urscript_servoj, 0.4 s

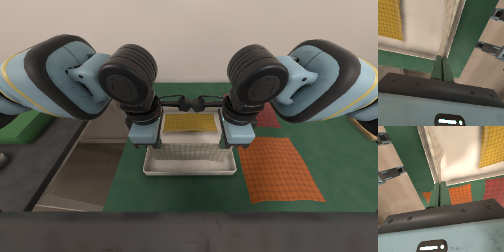R joints 117 32 -77 124 96 -100 2, 380 -100 166, -1 1 -100, 100 1 -1, 2. L joints 120 31 -81 123 97 -98 4, 380 91 166, -1 0 -100, -100 0 1, 2. Torso joints 386. Base. Head 0 52. Camera 197 0 481, 62 0 -79, 0 -100 0
servoj([2.0388, 0.5593, -1.3469, 2.1707, 1.6751, -1.7490, 0.0378]) # right
rq_move(251) # right
servoj([2.1013, 0.5334, -1.4130, 2.1509, 1.6983, -1.7017, 0.0617]) # left
rq_move(251) # left
set_torso([0.386])
set_base([0.000, 0.000, 0.0000])
set_head([0.0006, 0.9058])

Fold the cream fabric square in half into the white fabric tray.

servoj([1.9815, 0.5606, -1.3772, 2.1539, 1.6516, -1.7259, 0.0172]) # right
rq_move(254) # right
servoj([2.0438, 0.5350, -1.4429, 2.1362, 1.6767, -1.6793, 0.0420]) # left
rq_move(250) # left
set_base([0.000, 0.000, -0.0001])
